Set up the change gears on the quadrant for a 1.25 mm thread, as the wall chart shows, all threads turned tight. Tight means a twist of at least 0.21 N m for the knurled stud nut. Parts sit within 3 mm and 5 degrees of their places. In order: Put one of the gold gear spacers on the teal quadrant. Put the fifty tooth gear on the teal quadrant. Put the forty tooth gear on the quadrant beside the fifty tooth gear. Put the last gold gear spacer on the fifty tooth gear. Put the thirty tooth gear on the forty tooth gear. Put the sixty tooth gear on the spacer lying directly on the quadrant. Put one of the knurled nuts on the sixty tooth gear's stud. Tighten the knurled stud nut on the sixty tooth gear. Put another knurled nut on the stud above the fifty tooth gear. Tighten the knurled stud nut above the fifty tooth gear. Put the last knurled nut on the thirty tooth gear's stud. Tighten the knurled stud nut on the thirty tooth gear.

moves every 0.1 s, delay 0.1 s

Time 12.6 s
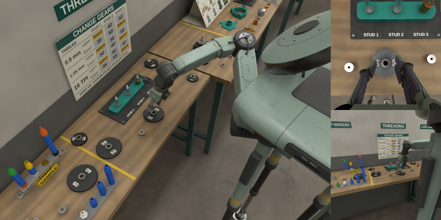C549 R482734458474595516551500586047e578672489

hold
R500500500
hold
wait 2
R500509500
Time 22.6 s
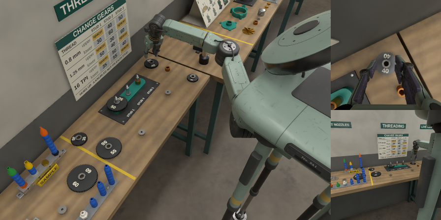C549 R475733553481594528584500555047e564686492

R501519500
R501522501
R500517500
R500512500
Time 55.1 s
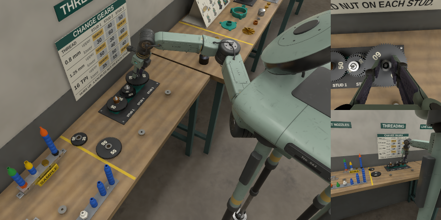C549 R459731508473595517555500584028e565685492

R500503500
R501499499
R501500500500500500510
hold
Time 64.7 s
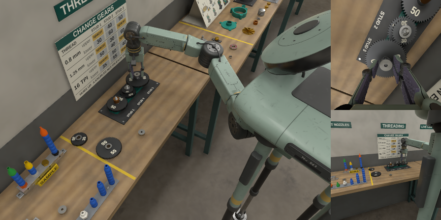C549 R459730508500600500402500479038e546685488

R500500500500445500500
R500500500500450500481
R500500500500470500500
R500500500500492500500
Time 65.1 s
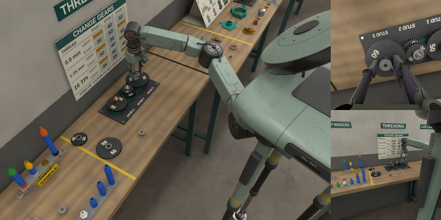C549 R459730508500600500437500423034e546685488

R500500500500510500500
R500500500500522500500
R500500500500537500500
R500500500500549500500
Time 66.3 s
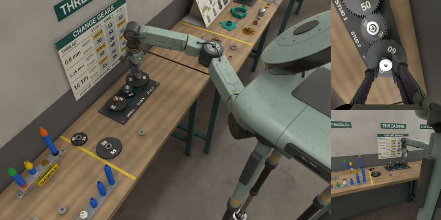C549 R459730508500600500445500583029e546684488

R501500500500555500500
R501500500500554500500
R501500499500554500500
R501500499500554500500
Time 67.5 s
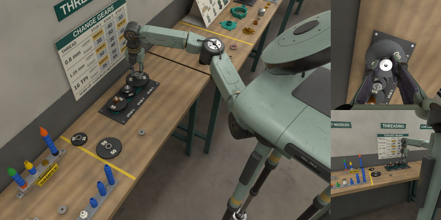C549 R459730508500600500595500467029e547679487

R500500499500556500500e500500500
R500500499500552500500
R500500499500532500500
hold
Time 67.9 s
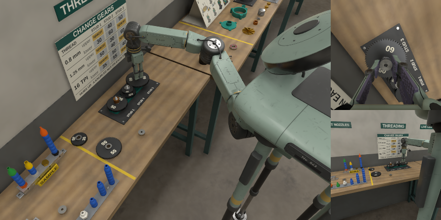C549 R459730508500600500543500410029e546678487

R500500499500502500500
hold
hold
R500500499500498500510
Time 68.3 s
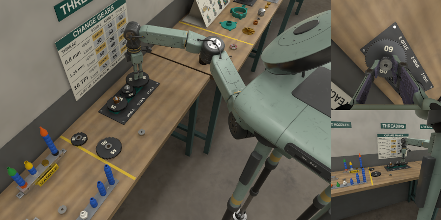C549 R459730508500600500541500409029e546678487

R500500499500496500500
R500500499500488500500
R500500500500478500500
R500500501500463500500
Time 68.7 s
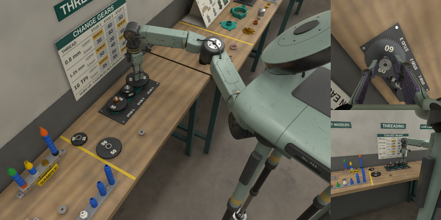C549 R459730508500600500556500417040e546678487

R500500501500451500500
R500500500500447500500
R500501500500445500500
R500500500500445500500
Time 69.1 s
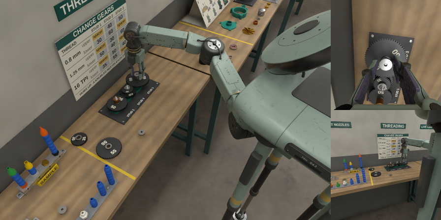C549 R459730508500600500598500481040e546680487

R500500500500446500500
R500500500500445500500
R500500500500444500500
R500500500500444500500
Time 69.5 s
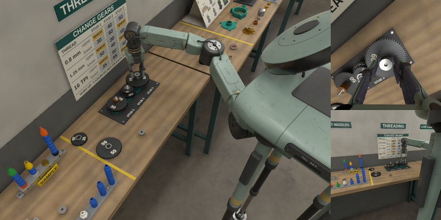C549 R459730508500600500586500551040e547681488

R500500500500445500500
R500500500500445499500
R500500500500445499500
R500500500500446500500
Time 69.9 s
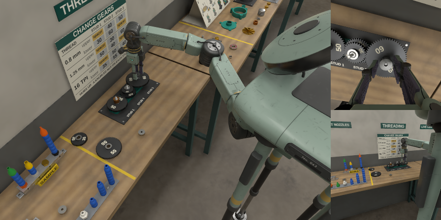C549 R459730508500600500511500599040e546683488

R500500500500444500500
R500500500500445500500
R500500500500446500500
R500500500500445500500
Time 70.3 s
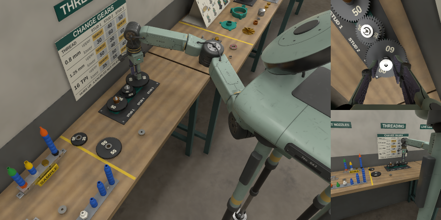C549 R459730508500600500442500581040e546683488

R500500500500444500500
R500500500500445500500
R500500500500445499500
R500500500500446499500
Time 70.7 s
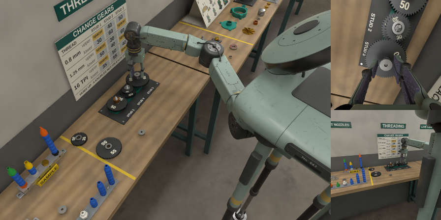C549 R459730508500600500400500502040e546684488

R500500500500444500500e498507501
R500500500500445500500
R500501500500450500479
R500500499500469500500
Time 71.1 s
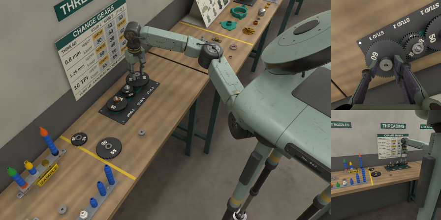C549 R459730508500600500424500436040e546686488

R500500500500491500500
R500500500500509500500
R499500500500522500500
R499500500500538500500
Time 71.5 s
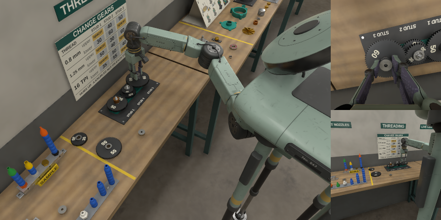C549 R459730508500600500425500434030e546686488

R500500500500549500500
R500500500500555500500
R500500500500556500500
R500500500500554500500
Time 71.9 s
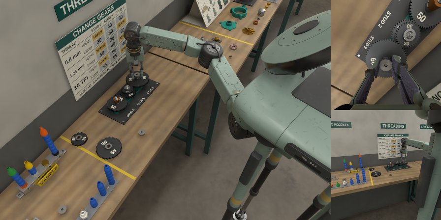C549 R459730508500600500400500506030e546685488

R500500500500555500500
R500500500500555500500
R500500500500555500500
R501500500500556500500
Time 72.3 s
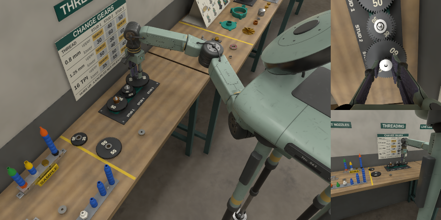C549 R459730508500600500429500570030e546684488

R501500500500556500500
R501500500500555500500
R501500500500556500500
R501500499500554500500e501499500
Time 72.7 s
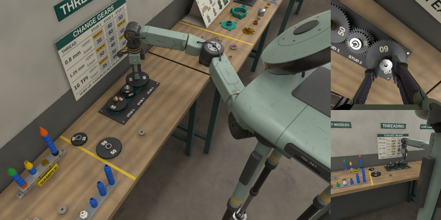C549 R459730508499600500515500599030e546683488

R501500499500555499500
R501500499500555499500
R501500499500556500500
R501500499500555500500
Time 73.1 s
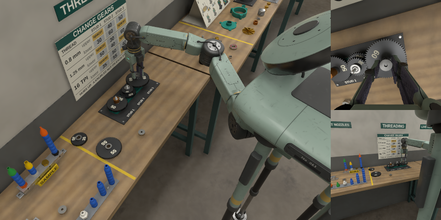C549 R459730508499600500583500556030e547681488

R501500499499555500500
R501500499499555500500
R500500499500556500500e499499500
R500500499500554500500
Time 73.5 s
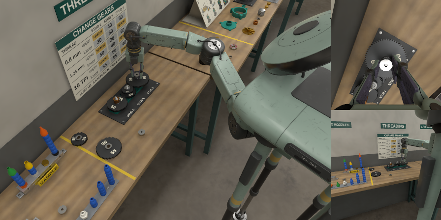C549 R459730508500600500597500476030e547680487

R500500499500556500500
R500500499500556500500
R500500499500551500500
R500500499500531500500
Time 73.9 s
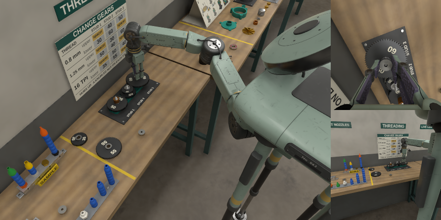C549 R459730508500600500549500413030e546678487

R500500499500511501500
hold
R500500499500500500500
R500500499500499500510
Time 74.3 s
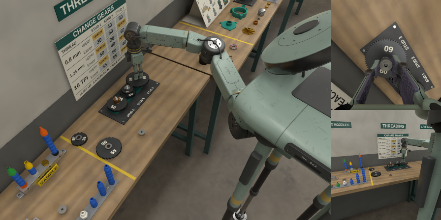C549 R459730508500600500540500408030e547678487

hold
R500500499500497500500
R500500500500488500500
R500500500500477500500
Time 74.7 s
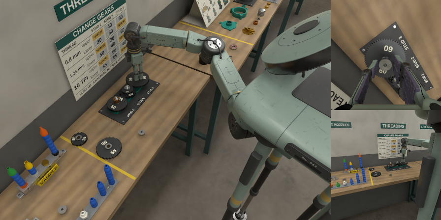C549 R459730508500600500544500410040e547678487

R500500500500464500500
R500500500500451500500
R500500501500446500500
R500500501500445499500
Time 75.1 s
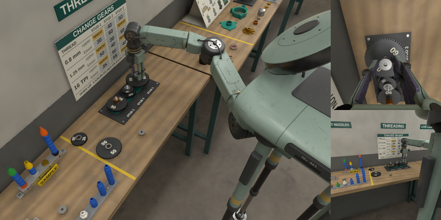C549 R459730508500600500592500460040e547680487

R500500500500445499500
R499500499500445500500
R500500500500445500500
R500500500500445500500
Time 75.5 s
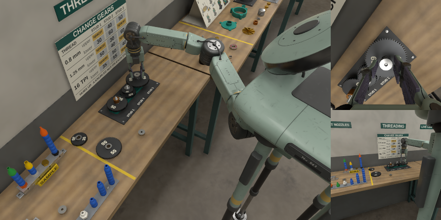C549 R459730508500600500592500540040e546681487

R500500500500444500500
R500500500500446500500
R500500500500446500500
R500500500500445500500
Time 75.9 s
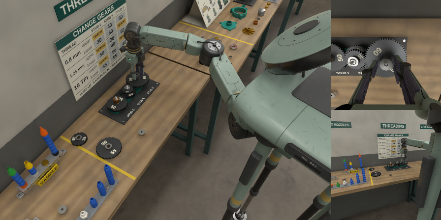C549 R459730508500600500532500595040e546682488

R500500500500445500500
R500500500500445500500
R500500500500445500500
R500500500500445499500e498506500
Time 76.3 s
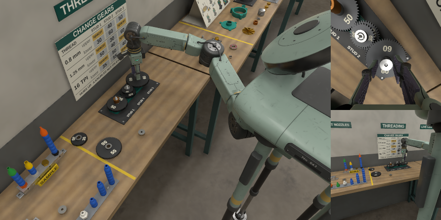C549 R459730508500600500452500587040e546683488

R500500500500444499500
R500501500500445500500
R500500500500446500500
R500500500500445500500
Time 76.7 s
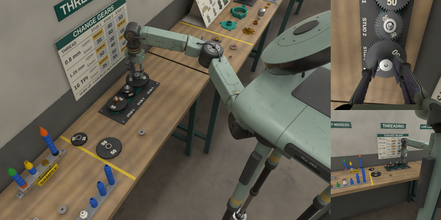C549 R459730508500600500406500533040e546685488

R500500500500445500500
R500500500500445500500
R500500500500444500500
R500500500500448500479
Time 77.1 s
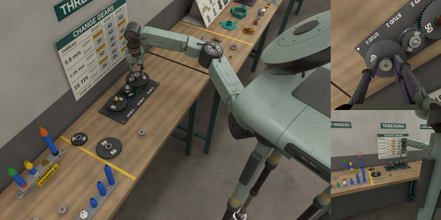C549 R459730508500600500412500452040e546686488

R500500500500469500500
R500500500500492500500
R500500500500510500500
R500500499500522500500
